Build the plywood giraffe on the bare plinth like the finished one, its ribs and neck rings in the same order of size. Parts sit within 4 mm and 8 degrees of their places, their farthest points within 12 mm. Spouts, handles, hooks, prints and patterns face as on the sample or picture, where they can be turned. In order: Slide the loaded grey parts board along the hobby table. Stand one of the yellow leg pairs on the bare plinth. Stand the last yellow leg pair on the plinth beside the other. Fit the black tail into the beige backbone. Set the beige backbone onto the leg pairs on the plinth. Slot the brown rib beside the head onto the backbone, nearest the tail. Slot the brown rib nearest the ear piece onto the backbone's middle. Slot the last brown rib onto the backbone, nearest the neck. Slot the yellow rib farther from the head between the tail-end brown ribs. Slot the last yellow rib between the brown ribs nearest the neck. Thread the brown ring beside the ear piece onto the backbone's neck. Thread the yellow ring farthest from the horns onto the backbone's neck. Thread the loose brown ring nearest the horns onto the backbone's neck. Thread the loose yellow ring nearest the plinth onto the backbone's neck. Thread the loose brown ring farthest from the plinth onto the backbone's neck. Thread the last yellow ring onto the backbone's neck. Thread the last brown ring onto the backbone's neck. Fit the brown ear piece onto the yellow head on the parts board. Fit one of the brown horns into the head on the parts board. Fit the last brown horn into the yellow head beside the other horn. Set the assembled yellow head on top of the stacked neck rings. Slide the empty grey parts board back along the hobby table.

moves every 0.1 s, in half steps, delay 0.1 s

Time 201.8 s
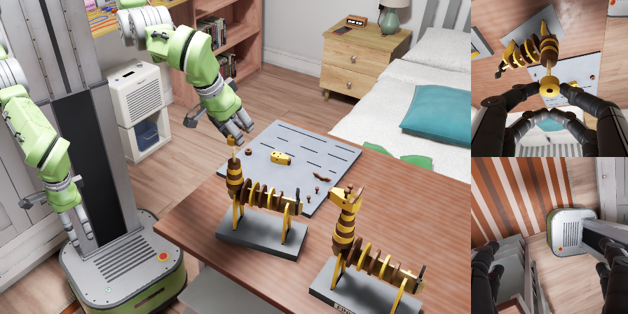C538 R391689433486597518439477576126t518426647i518574647m482574647r482426647e351618479 L499635447533591526439500579022t518519646i518481647m482493642r482507642e445593495

L505524493
L502526492e505528518
Re495500512 L501546493e504542519
L502562495t500493498i500511497m500501500
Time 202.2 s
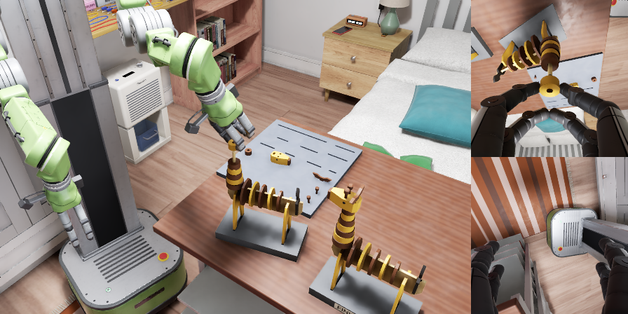C538 R391689433486597518439477576126t518426647i518574647m482574647r482426647e351618479 L499639447533591526439500579022t518519646i518481647m482493642r482507642e445595495

L502550495t500498499i500504499r500499500
L502528495t500501500i500499500m500499500r500501500
Lt500501500i500499500r500502500
Lt500502500i500498500m500498500r500502500
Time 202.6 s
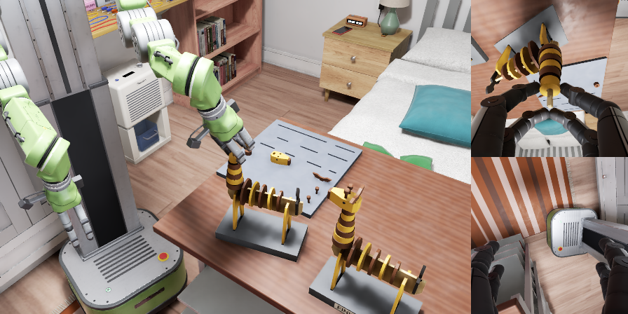C538 R391689433486597518439477576126t518426647i518574647m482574647r482426647e351618479 L499648447533591526439500579024t518520647i518480647m482493643r482507643e445601496

L501504493t500502500i500498500m500497500r500503500
Lt500505499i500495499m500491501r500509501
Lt500506500i500494500m500486503r500514503
Li500495500m500486503r500514503
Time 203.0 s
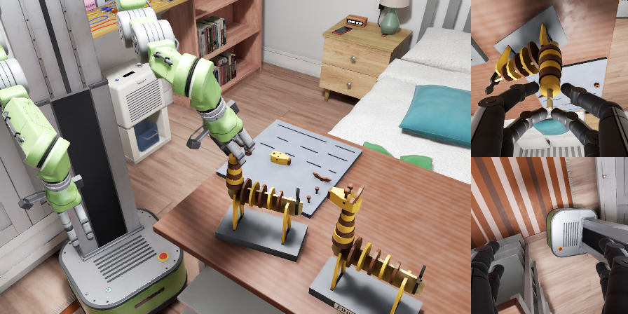C538 R391689433486597518439477576126t518426647i518574647m482574647r482426647e351618479 L499648447533591526439500579029t518523646i518478647m482489643r482511643e445601496

Li500497500m500489503r500510503
Lr500506501
hold
L502504492m500498500r500502500
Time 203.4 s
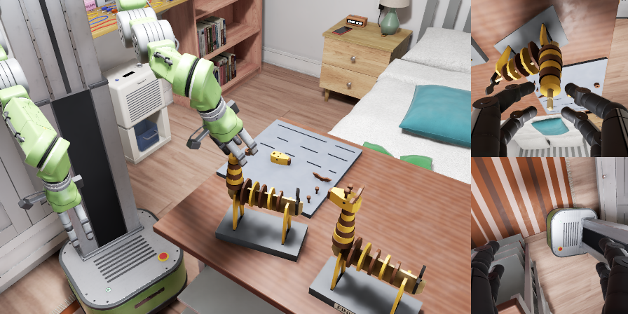C538 R391689433486597518439477576126t518426647i518574647m482574647r482426647e351618479 L499648447533591526439500579039t518527647i518473647m482475646r482525646e445601496

hold
Lm500499500
hold
hold
L502490495
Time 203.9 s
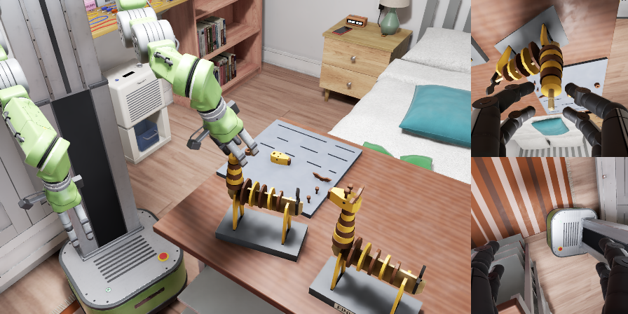C538 R391689433486597518439477576126t518426647i518574647m482574647r482426647e351618479 L499648446533591526439500579039t518527647i518473647m482473646r482527646e445601496

L503474496
L503452501
L504440511500496500500t500498500i500502500m500502500r500499500
L504456532500492500500t500496499i500506499m500505499r500495499
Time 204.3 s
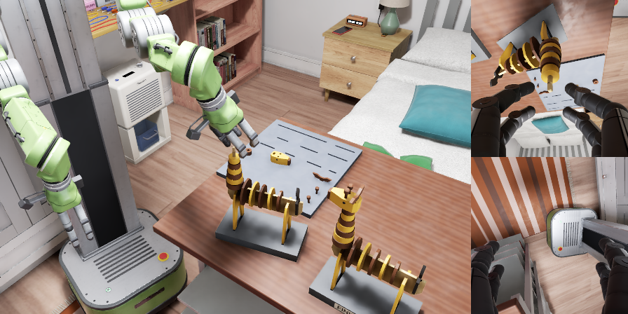C538 R391689433486597518439477576126t518426647i518574647m482574647r482426647e351618479 L499642447533591525439500579039t518527647i518473647m482473646r482527646e445598496

L506488556501488502500t500498500i500502500m500501500r500499500
L510524575501484502500
L513548584501480502500
L512564587501480502500i500499500
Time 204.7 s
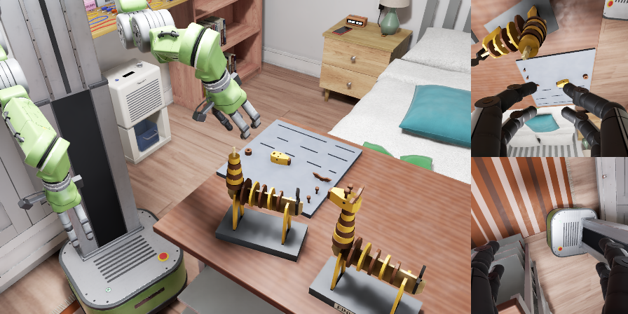C538 R391689433486597518439477576126t518426647i518574647m482574647r482426647e351618479 L501639461530591528431501573034t518525647i518475647m482475646r482525646e444598504

L512570587501482502500
L511572585503482501500
L510574584502482499500
L509574582502482499500
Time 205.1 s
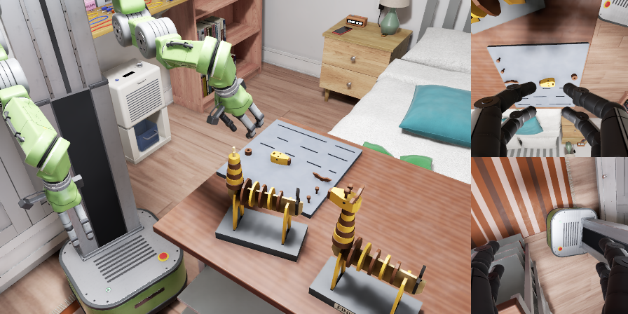C538 R391689433486597518439477576126t518426647i518574647m482574647r482426647e351618479 L503653481525591532422500563035t518525647i518475647m482474646r482525646e442608518

L510574584503482501500
L510572584501482502500
L510574584502482499500
L510574584502482499500
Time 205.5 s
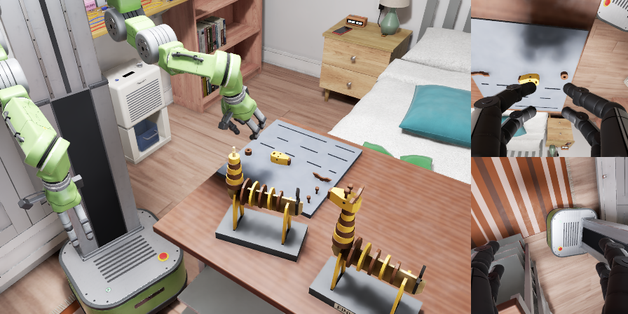C538 R391689433486597518439477576126t518426647i518574647m482574647r482426647e352618479 L505669500521592535414500552035t518525647i518475647m482474646r482525646e440617530

L509572582502482499500
L509568577502482499500
L507566570502486499500
L505562550502490499500
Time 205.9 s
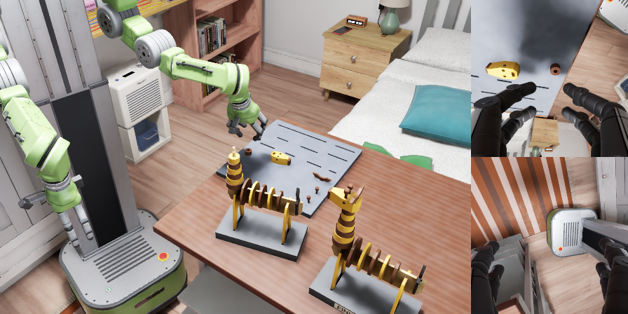C538 R391689433486597518439477576126t518426647i518574647m482574647r482426647e352618479 L507683518516591538408500540035t518525647i518475647m482474646r482525646e436624539

L503554530502494499500
L502538512502496499500
L501526502
hold
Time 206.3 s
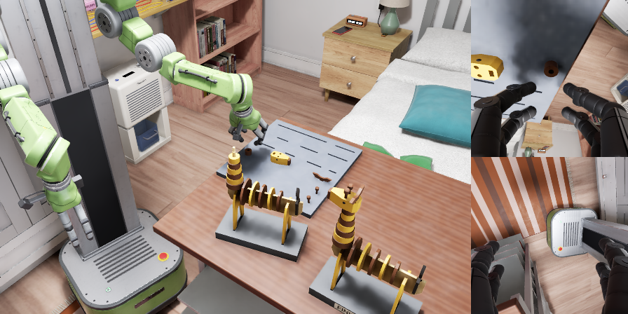C538 R391689433486597518439477576126t518426647i518574647m482574647r482426647e352618479 L508693525515591539407500536035t518525647i518475647m482474646r482525646e435628542

hold
L500502496
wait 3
L498500497
hold
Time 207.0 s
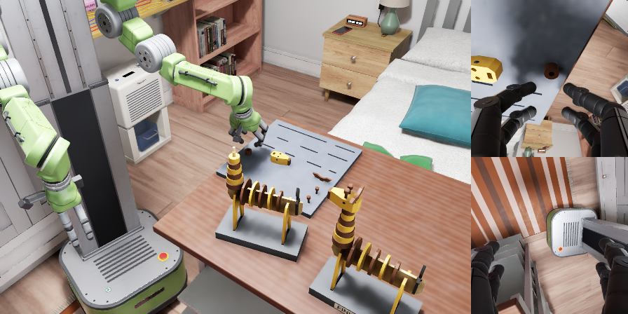C538 R391689433486597518439477576126t518426647i518574647m482574647r482426647e352618479 L508694525515591539407500536035t518525647i518475647m482474646r482525646e435629542

hold
hold
L498518497
L496532497
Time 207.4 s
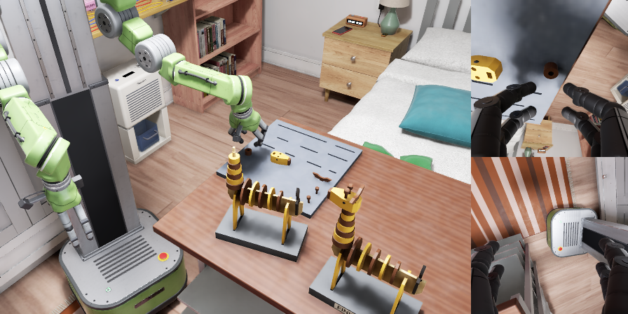C538 R391689433486597518439477576126t518426647i518574647m482574647r482426647e352618479 L508694525515591539407500536035t518525647i518475647m482474646r482525646e435629542

L496538497
L500536496t500497500i500503500m500502500r500498500
L500526496t500492500i500508500m500508500r500493500
L499516498t500488500i500512500m500511500r500489500
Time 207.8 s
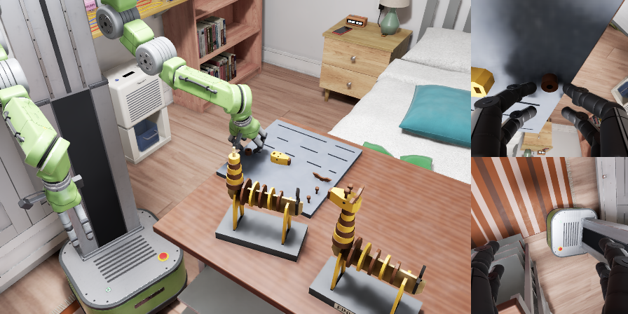C538 R391689433486597518439477576126t518426647i518574647m482574647r482426647e352618479 L507701525515591540407500536032t518523647i518476647m482475646r482525646e435631542

L500508496t500493500i500511500m500511500r500489500
Lt501500500i500501500m500505500r500496500
Lt500501499i500499499m500504500r500496500
L498502497t500494498i500507498m500503499r500497499
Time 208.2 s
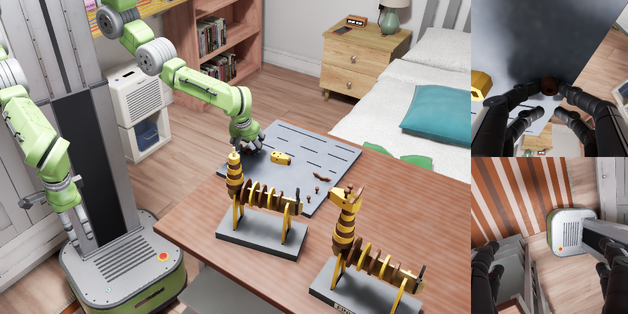C538 R390689433486597518439477576126t518426647i518574647m482574647r482426647e352618479 L507702525515591539407500536020t519518647i518482647m482486646r482515646e436631541

L501490497t500490497i500512496m500508497r500492497
L500476496t500488496i500517494m500511495r500489495
L499452489500502500500
L496432477500506500500m500505498r500495498
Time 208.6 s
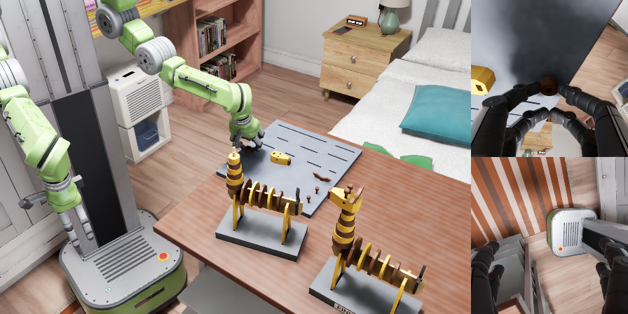C538 R391689433486597518439477576126t518426647i518574647m482574647r482426647e352618479 L507699525515591539407500536018t519516647i518482647m482494643r482507643e435631542

L496424452498512501500
L493426430499518503500
L493430417499522503500
L492432415499524503500
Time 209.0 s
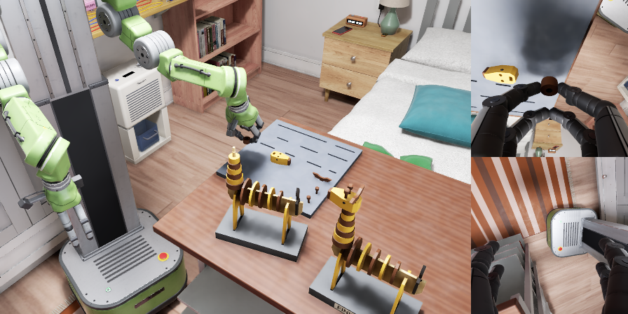C538 R390689433486597518439477576126t518426647i518574647m482574647r482426647e352618479 L506682514519591536411500546018t519516647i518483647m482494643r482507643e435625540

L493434414499524503500
L492434413498524501500
L491436414498524501500
L491434414498524501500
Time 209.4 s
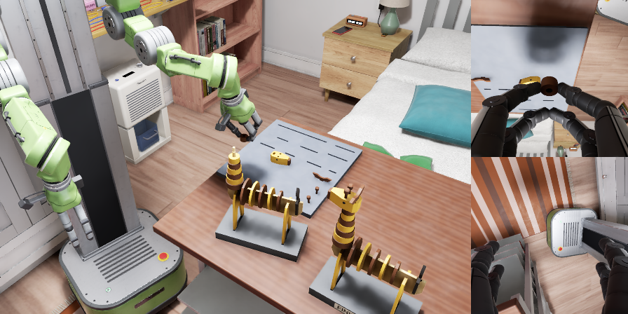C538 R391689433486597518439477576126t518426647i518574647m482574647r482426647e352618479 L504668497524592531421500561018t519516647i518483647m482494643r482507643e438619532

L491434414500524500500
L491436414500524500500
L492436413500524500500
L492436413500524500500
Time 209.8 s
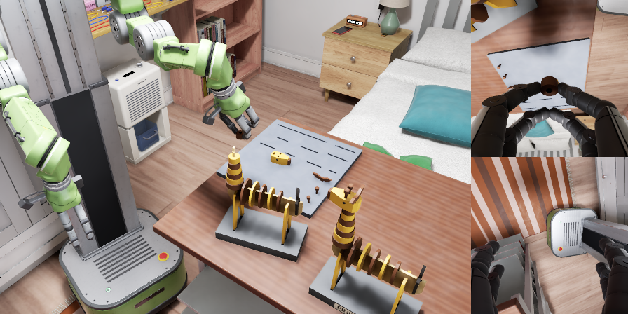C538 R391689433486597518439477576126t518426647i518574647m482574647r482426647e352618479 L502653479530592527433500574018t519516647i518483647m482494643r482507643e440611522

L492436413500526500500
L491440411500526500500
L492448415501524497500
L492458420501522497500
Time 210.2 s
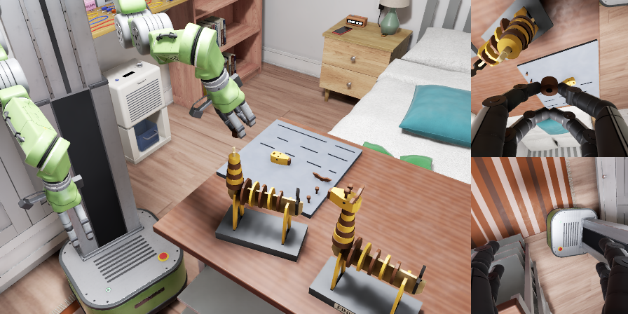C538 R391689433486597518439477576126t518426647i518574647m482574647r482426647e351618479 L501639461534592521448500585018t519516647i518483647m482494643r482507643e442602510

L495474429501520497500
L496490440501516497500
L497502458499510498500e504510495
Re497494511 L499506473500506500500e506516506
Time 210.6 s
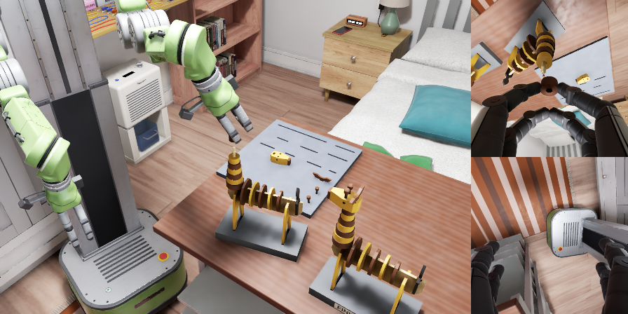C538 R391689433486597518439477576126t518426647i518574647m482574647r482426647e351618479 L499634448539591518460499591018t519516647i518483647m482494643r482507643e442597501

L499508487
hold
hold
L502502495
